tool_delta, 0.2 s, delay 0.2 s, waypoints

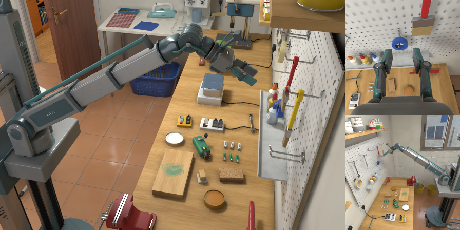R 249 551 946, 85 50 -15, -22 7 -97, 40. Base. Camera 1199, 0 60 80, 100 0 0

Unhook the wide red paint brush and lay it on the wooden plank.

R553556543497502494500 B500500500
